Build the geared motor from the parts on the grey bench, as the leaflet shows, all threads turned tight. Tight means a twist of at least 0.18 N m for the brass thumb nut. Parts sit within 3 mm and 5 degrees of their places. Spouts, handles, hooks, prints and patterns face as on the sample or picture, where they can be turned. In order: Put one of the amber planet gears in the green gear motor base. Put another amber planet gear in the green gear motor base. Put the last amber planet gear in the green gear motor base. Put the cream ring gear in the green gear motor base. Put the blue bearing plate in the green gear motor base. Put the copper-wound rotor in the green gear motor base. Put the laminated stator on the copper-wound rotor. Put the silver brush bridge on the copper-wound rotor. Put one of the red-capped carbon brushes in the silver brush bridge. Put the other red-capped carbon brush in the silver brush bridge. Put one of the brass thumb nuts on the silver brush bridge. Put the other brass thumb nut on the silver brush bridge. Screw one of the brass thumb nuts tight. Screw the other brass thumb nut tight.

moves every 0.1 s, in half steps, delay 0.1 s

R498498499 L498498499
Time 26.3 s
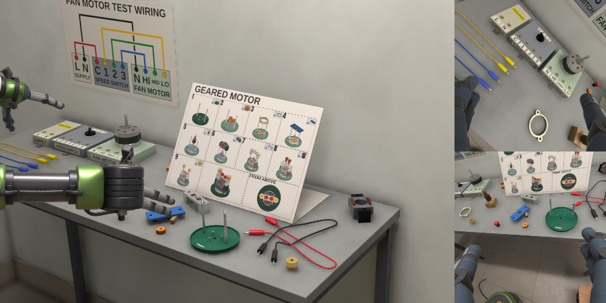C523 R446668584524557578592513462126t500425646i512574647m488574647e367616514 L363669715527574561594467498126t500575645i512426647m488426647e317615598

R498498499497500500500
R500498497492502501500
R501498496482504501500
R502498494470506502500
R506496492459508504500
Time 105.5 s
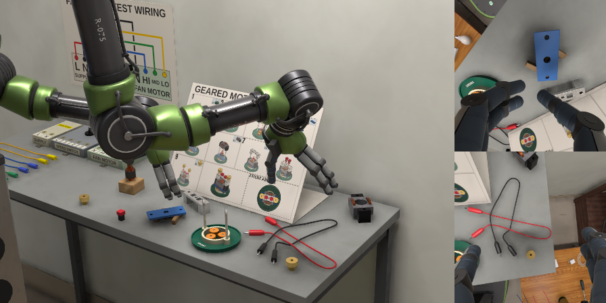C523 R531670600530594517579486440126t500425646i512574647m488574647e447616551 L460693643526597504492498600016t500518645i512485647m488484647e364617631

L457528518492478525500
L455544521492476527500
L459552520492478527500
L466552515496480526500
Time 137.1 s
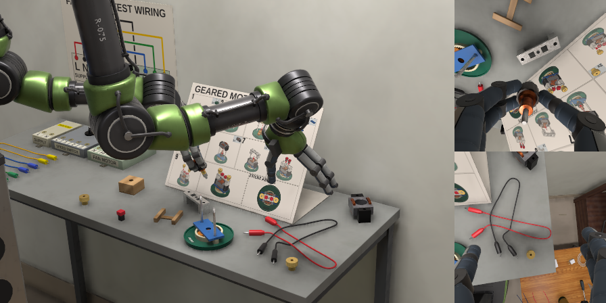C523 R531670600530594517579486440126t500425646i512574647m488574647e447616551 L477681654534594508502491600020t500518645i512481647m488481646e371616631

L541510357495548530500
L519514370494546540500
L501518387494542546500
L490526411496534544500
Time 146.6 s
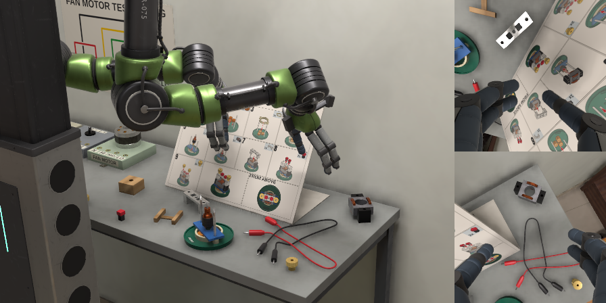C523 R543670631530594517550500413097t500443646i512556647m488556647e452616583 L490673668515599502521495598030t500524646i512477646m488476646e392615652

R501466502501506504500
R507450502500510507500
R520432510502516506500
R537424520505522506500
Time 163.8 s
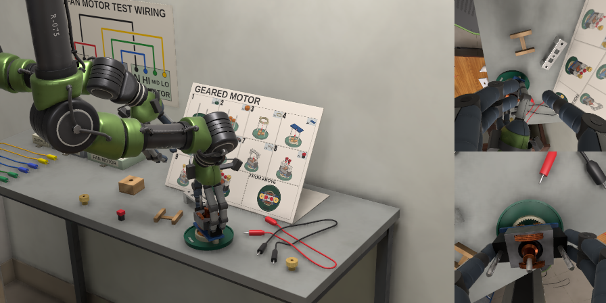C523 R481700622500600500542500409084t500449645i512551646m488551646e420617560 L457670647533594496557483580030t500524646i512477646m488476646e347614664

R498502499
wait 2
Rt500513500i500489500m500489500 L501500503501504503500t500503500i500496500m500497500
Rt500504500i500496500m500496500 L507502508504506505500
Rt500499500i500501500m500501500 L517510519507514508500t500503500
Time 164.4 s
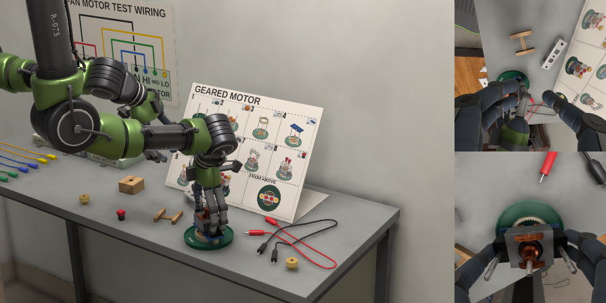C523 R481701622500600500542500409084t500449645i512551646m488551646e421617561 L457670647533594496557483580031t500525646i512477646m488476646e347614664

Rt500498500i500502500m500502500 L528522527509518509500
Rt500497500i500503500m500503500 L540544539512524511500
Rt500497500i500504500m500504500 L549564548513528514500
R498494499t500497500i500503500m500503500 L551586552512530516500
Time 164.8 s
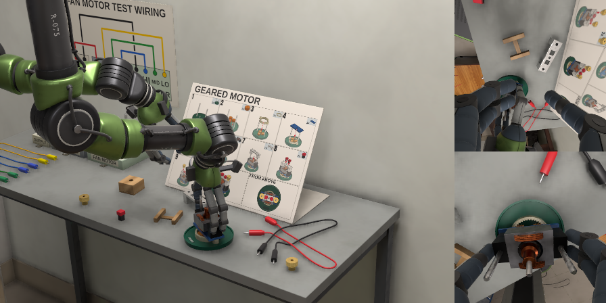C523 R481701622500600500542500409089t500446645i512553646m488553646e421617561 L460673650528596497565483574037t500528646i512473647m488474646e351615662

R498486499i500501500m500501500 L551600552511530518500
R498468499 L544604545509526521500
R498448499 L537598537507522525500
R498424499 L527584526503518527500
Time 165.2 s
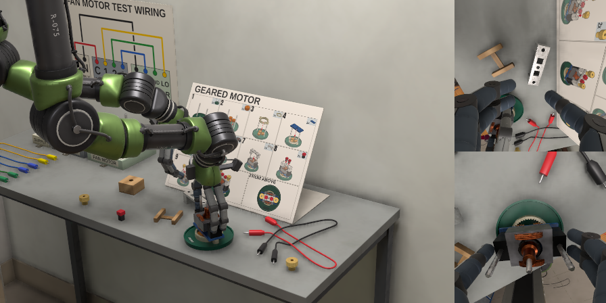C523 R481700622500600500542500409094t500444645i512555646m488555646e420617560 L468688658518598499577486562037t500528646i512473647m488474646e361616658

R499408497502500497500 L519568520501514526500
R503414479513502485500 L511550513502510522500
R510430453527504469500 L507534508500506516500
R520450419529508461500 L503518504501504510500
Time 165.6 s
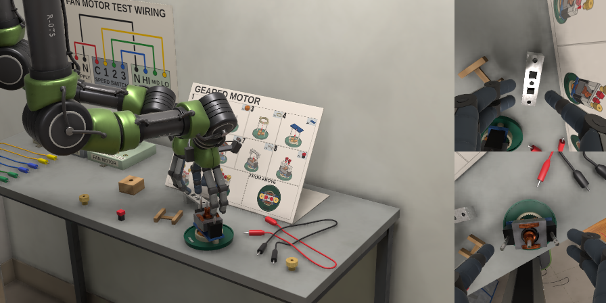C523 R481689622501600501542500409094t500444645i512555646m488555646e416616558 L472699662506600500583496556037t500528646i512473647m488474646e373616657

R529466390523512463500
R539486373512514470500
R543504366502514480500 L498500499
R543524375496514486500
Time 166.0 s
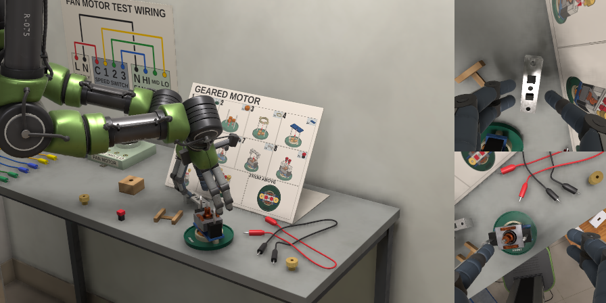C523 R486681607521597514538506408094t500444645i512555646m488555646e401614554 L472702662500600500584500554037t500528646i512473647m488474646e377616657

R538534391491512491500
R529542411493510492500
R522540432496508491500
R513532452498506492500
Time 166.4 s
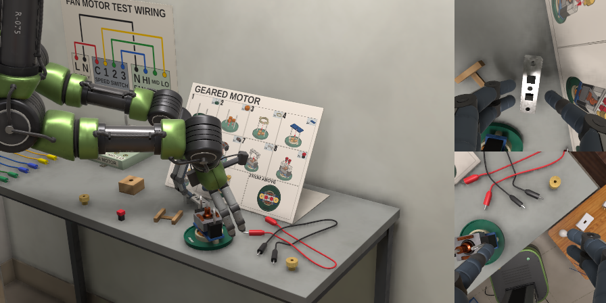C523 R492684591527595512533502406094t500444645i512555646m488555646e399614559 L472702662500600500584500554037t500528646i512473647m488474646e377616657

R508522470499504493500
R502514485
hold
hold
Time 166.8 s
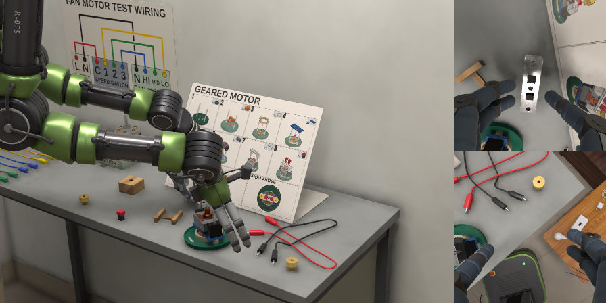C523 R495689584532594510530500405094t500444645i512555646m488555646e399614561 L472702662500600500584500554037t500528646i512473647m488474646e377616657

hold
hold
R498498499 L497502501
L497508501
L497516501
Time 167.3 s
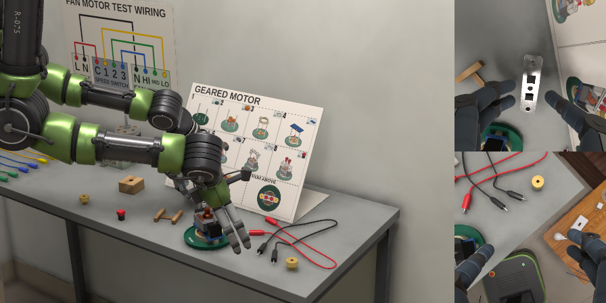C523 R495690583532594510530500404094t500444645i512555646m488555646e399614561 L472702662500600500584500554037t500528646i512473647m488474646e377616657

L497520501
L497522501
L498520499
L498516499
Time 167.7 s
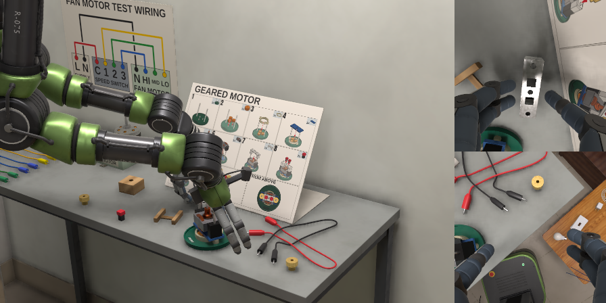C523 R495690583532594510530500404094t500444645i512555646m488555646e399614561 L472705663500600500584500554037t500528646i512473647m488474646e378616657

L498510499
hold
hold
hold
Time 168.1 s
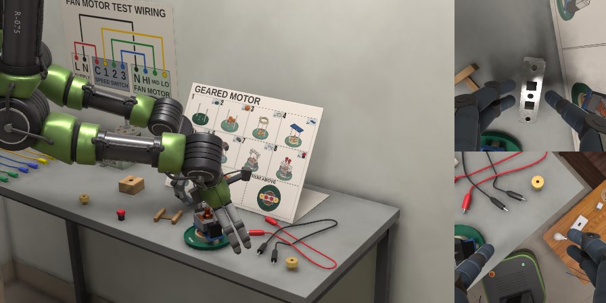C523 R495690583532594510530500404094t500444645i512555646m488555646e399614561 L472707662500600500584500554037t500528646i512473647m488474646e379616657

Lt500495500i500504500m500504500
L500500500i500505500m500505500
Lt500495500
Lt500495500i500505500m500505500
L497500501t500495500i500505500m500505500
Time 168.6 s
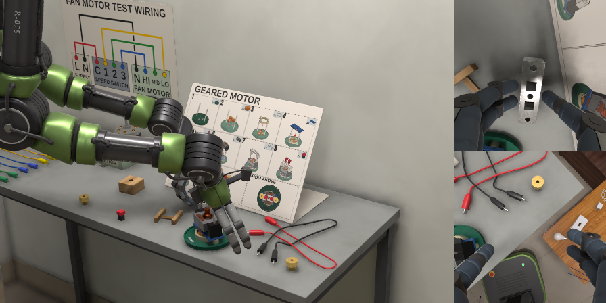C523 R495690583532594510530500404094t500444645i512555646m488555646e399614561 L472707663500600500584500554029t500523646i512477647m488478646e379616657

Lt500495500i500505500
Lt500499500i500505500m500500501
Lt500497498i500502499m500502499
Lt500493497i500504498m500505498
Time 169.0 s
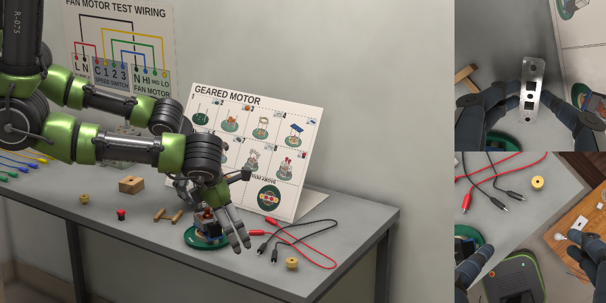C523 R495690583532594510530500404094t500444645i512555646m488555646e399614561 L472707663500600500584500554023t500520646i512481647m488480647e379616657

Lt500490496i500505497m500507497
Lt500491497i500506498
hold
hold
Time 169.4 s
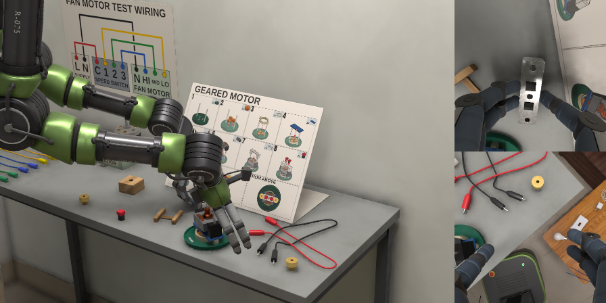C523 R495690583532594510530500404094t500444645i512555646m488555646e399614561 L472708663500600500584500554021t500519645i512481646m488481646e379616657

L498492499
L498484499499500497500
L498470495500500491500
L500456488500502484500
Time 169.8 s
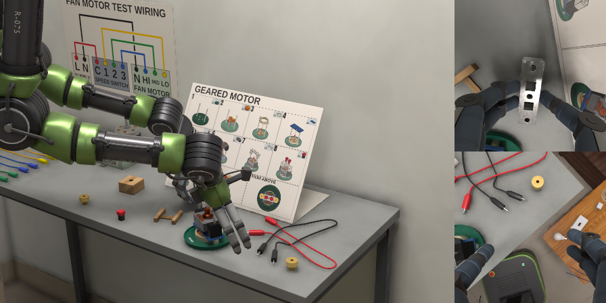C523 R495690583532594510530500404094t500444645i512555646m488555646e399614561 L472707663500600500584500554021t500519645i512481646m488481646e379616657

L501438473500504472500
L503424458500506463500
L507410438497506460500
L510402421496506461500
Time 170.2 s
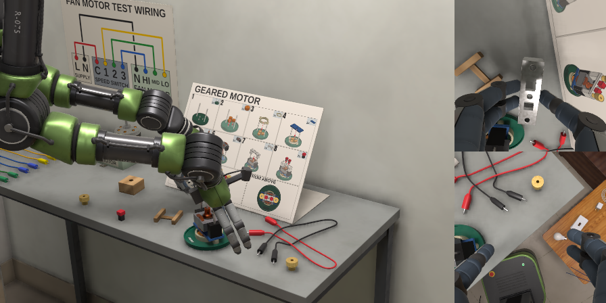C523 R495690583532594510530500404094t500444645i512555646m488555646e399614561 L473697658514599500585488552021t500519645i512481646m488481646e370617657

L516400401495508472500
L520408390494510483500
L524424383495510497500
L526444384495510509500
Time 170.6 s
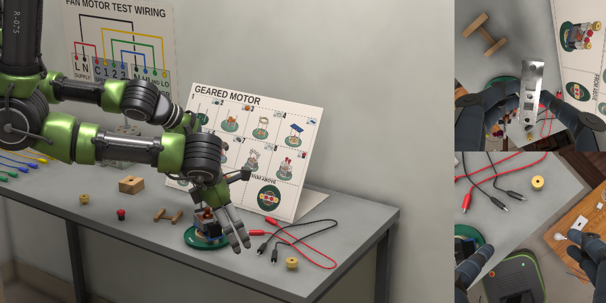C523 R495690583532594510530500404094t500444645i512555646m488555646e399614561 L476683644529596497584476549021t500519645i512481646m488481646e363617658

L525468395500510525500
L522486407503510536500
L516502426506508542500
L512508445509506542500
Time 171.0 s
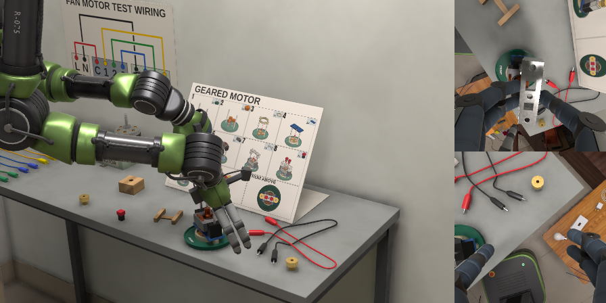C523 R495690583532594510530500404094t500444645i512555646m488555646e399614561 L480678628517598496588487545021t500519645i512481646m488481646e373616655

L508512465507504532500
L502512480504502521500
hold
L497504498
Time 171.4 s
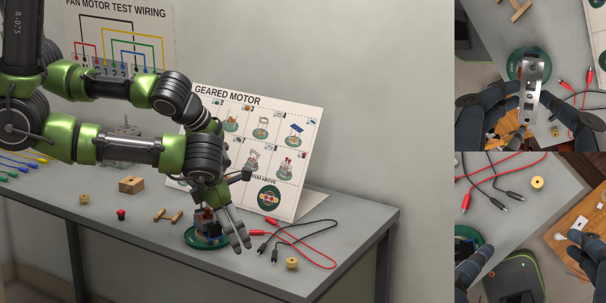C523 R495690583532594510530500404094t500444645i512555646m488555646e399614561 L481680622500600500590500543021t500519645i512481646m488481646e386614649

hold
hold
hold
hold
L500502500501502503500
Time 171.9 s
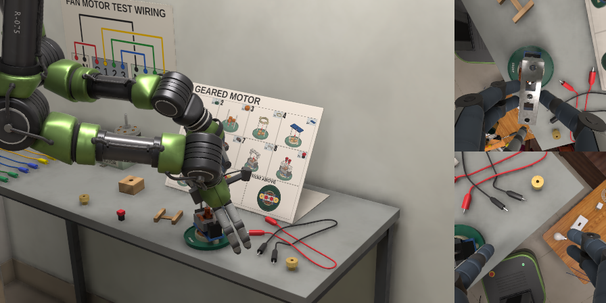C523 R495690583532594510530500404094t500444645i512555646m488555646e399614561 L481680622499600499590501543021t500519645i512481646m488481646e387614649

L498504499t500493498i500507498m500507498
L498508499503502504500
L497510501
L497512501
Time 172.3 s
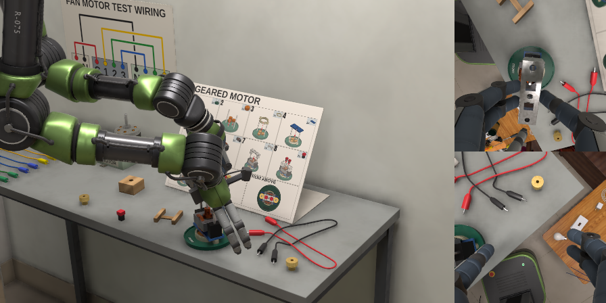C523 R495690583532594510530500404094t500444645i512555646m488555646e399614561 L481681622497600500591502542021t500519645i512481646m488481646e388614648

L497514501500500500500
L497514501
L497514501
L497514501
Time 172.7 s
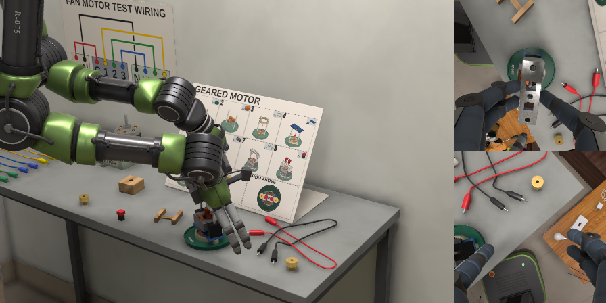C523 R495690583532594510530500404094t500444645i512555646m488555646e399614561 L481684622497600501591502542021t500519645i512481646m488481646e388614648

L499514502
L500514500
L497514501
L497514501
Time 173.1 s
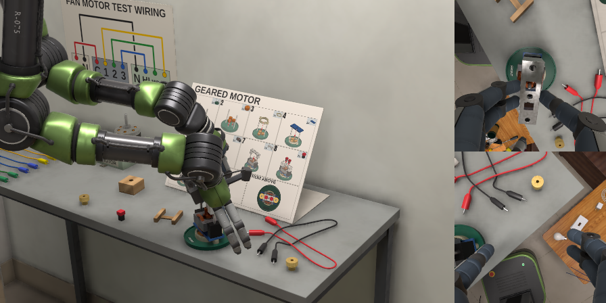C523 R495690583532594510530500404094t500444645i512555646m488555646e399614561 L481686622497600501591502542021t500519645i512481646m488481646e389614648

L497514501
L498514499
L497514501
L497514501
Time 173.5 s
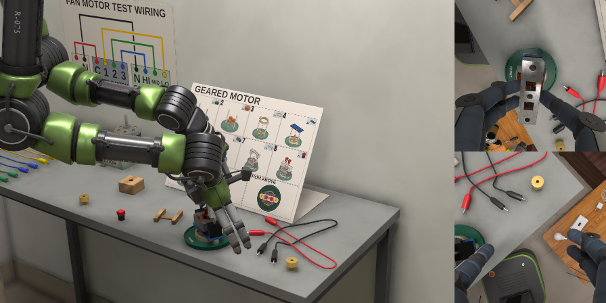C523 R495690583532594510530500404094t500444645i512555646m488555646e399614561 L481688622497600500591503542021t500519645i512481646m488481646e389613648

L497514501
L497514501
L497514501
L498514499
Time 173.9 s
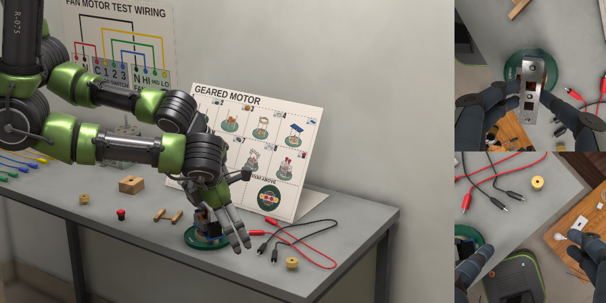C523 R495690583532594510530500404094t500444645i512555646m488555646e399614561 L481691622497600500591503542021t500519645i512481646m488481646e390613647

L498512499
hold
L497504501
hold
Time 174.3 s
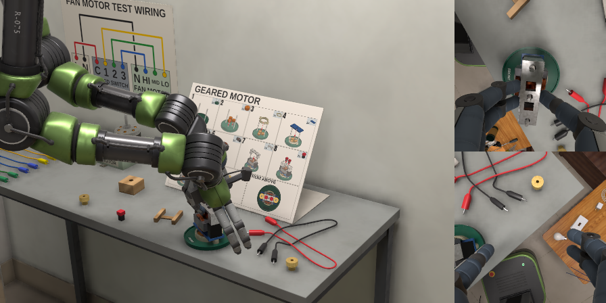C523 R495690583532594510530500404094t500444645i512555646m488555646e399614561 L481693622497600500591502542021t500519645i512481646m488481646e390613647

hold
Rt500510500i500491500m500491500 Lt500497499i500503499m500504499
Rt500513500i500487500m500487500 Lt500499500i500500501m500500501
Rt500513500i500487500m500487500 Lt500502500i500498500m500498500
Rt500513500i500487500m500487500 Lt500503500i500497500m500497500
Rt500513500i500488500m500488500 Lt500504500i500496500m500496500
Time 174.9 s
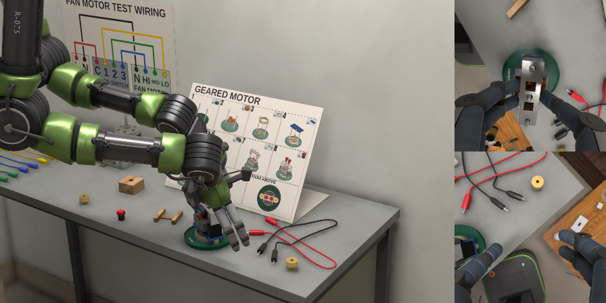C523 R495690583532594510530500404072t500455645i512544646m488544646e399614561 L481693622497600500591502542023t500520645i512480647m488480647e390613647

Rt500512500i500488500m500488500 Li500497500m500497500
Rt500512500i500488500m500488500 Lt500503500
Rt500511500i500488500m500488500
Rt500501500i500499500m500499500 Lt500502500
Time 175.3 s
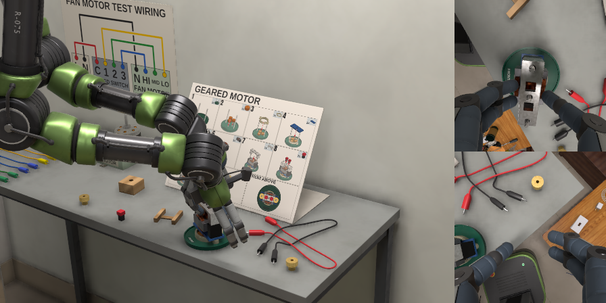C523 R495690583532594510530500404041t500471645i512529646m488529646e399614561 L481693622497600500591502542031t500524645i512476647m488476647e390613647

Rt500504499i500497499m500497499
Rt500503500i500497500m500497500
hold
Rt500503501i500496501m500496501 Li500499500m500499500
Rt500501500i500499500m500499500
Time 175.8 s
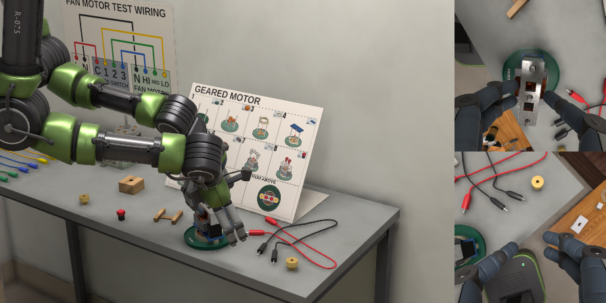C523 R495690583532594510530500404030t500477645i512524646m488524646e399614561 L481693622497600500591502542032t500526645i512476647m488476647e390613647

Rt500508498i500494499m500494499
Rt500503499i500498499m500498499
Rt500507498i500494499m500494499
Rt500497502i500501501m500501501
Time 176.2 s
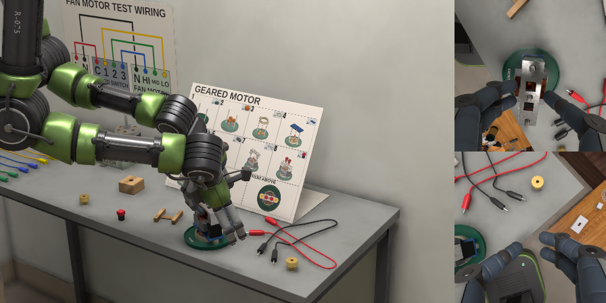C523 R495690583532594510530500404018t500483644i512518646m488518646e399614561 L481693622497600500591502542033t500526645i512475647m488475647e390613647

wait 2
R496496503t500498500 L499496502
R495492504500496500500 L497490501
R490480510497490501500 L497478501
R485466519497480501500 L497460501
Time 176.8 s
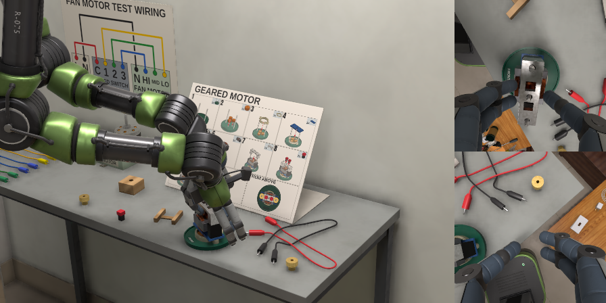C523 R495690583532594510530500405024t500479646i512520647m488520647e399614561 L481693622497600500591502542033t500526645i512475647m488475647e390613647

R474450534495468502500 L493450505498498492500
R462436552493456501500 L484450512493496475500
R447428574491444500500 L466456529490492460500
R432428593491432500500 L447464546488490452500
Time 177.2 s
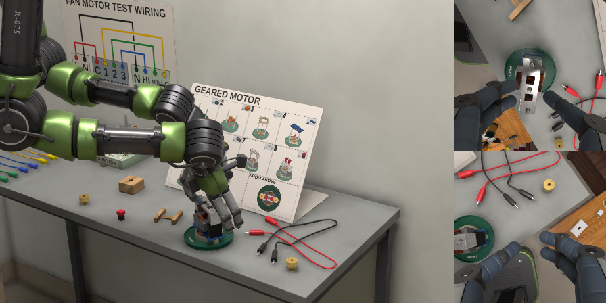C523 R492683588530595512543498410024t500479645i512520647m488520647e398614559 L481686623501600499591500542033t500526645i512475647m488475647e386614649

R422436606492426498500 L424474565489486455500
R417448612493422496500 L411490581492484466500
R420462611494422494500 L405506587495484476500
R426474603495426493500 L410524583498484487500
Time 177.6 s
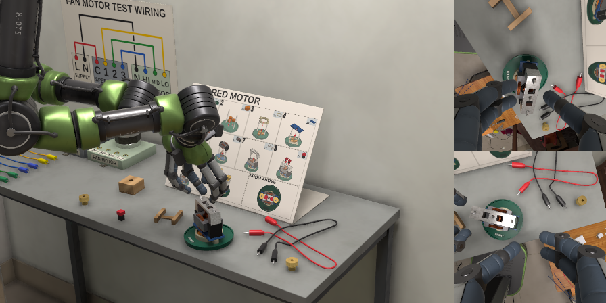C523 R481673603526595517572493431024t500479645i512520647m488520647e398613553 L472682631524597495585482549033t500526645i512475647m488475647e365617658

R437484588497432494500 L423534572500486491500
R449492570499442493500 L439538555499488493500
R462496552499454493500 L455534539499492493500
R473498535501468494500 L469528526499494493500
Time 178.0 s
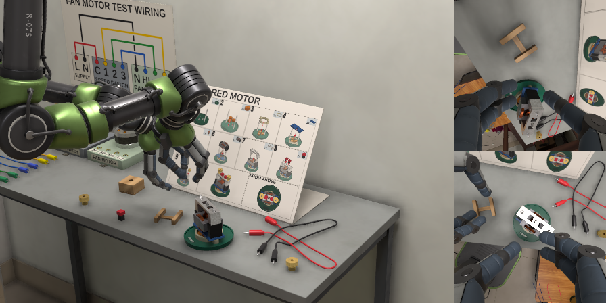C523 R471670617522595524592488463024t500479645i512520647m488520647e404614549 L460686643531595496580477555033t500526645i512475647m488475647e350615663

R482498520500478496500 L481518514498496495500
R490498510501488498500
hold
L497502501
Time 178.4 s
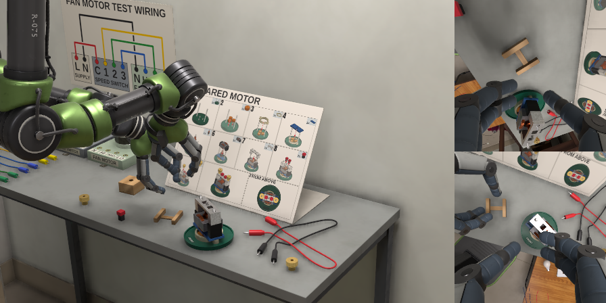C523 R467670622521594527596485477024t500479645i512520647m488520647e406615549 L456689646534594495578475558033t500526645i512475647m488475647e346614664

hold
hold
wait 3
B501502506
B503506516
